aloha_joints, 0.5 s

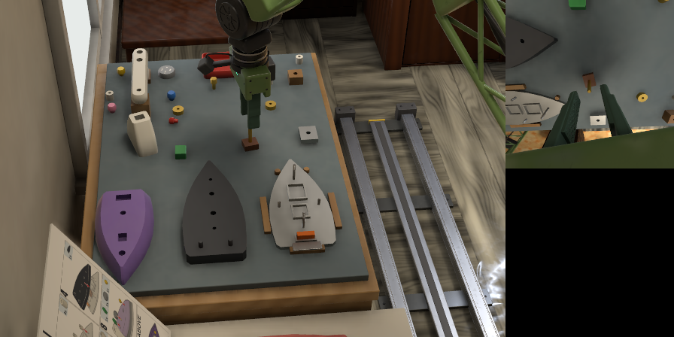R joints 6 44 91 0 46 -66, 926 -90 81, 0 0 -100, 86 -51 0, 36. Torso joints 586. Base. Camera 49 839 1054, 52 -55 -65, -73 -68 0
[0.103, 0.764, 1.584, 0.000, 0.797, -1.143, 0.34, 0.586, 0.000, 0.000, 0.000]

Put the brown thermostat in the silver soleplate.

[0.102, 0.813, 1.611, 0.000, 0.721, -1.142, 0.34, 0.586, 0.000, 0.000, 0.000]
